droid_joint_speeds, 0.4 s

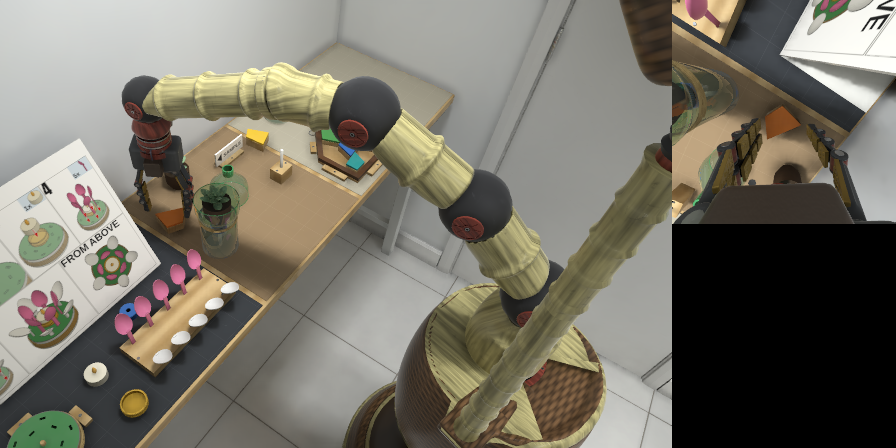R joints -27 46 6 60 0 68 -112, 712 355 58, 0 0 -100, 65 76 0, 73. Torso joints 65. Camera -65 672 950, 44 -49 -76, -66 -75 10

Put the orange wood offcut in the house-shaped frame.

[0.00, 0.01, 0.03, 0.02, 0.00, -0.06, 0.00, 0.42, 0.000]
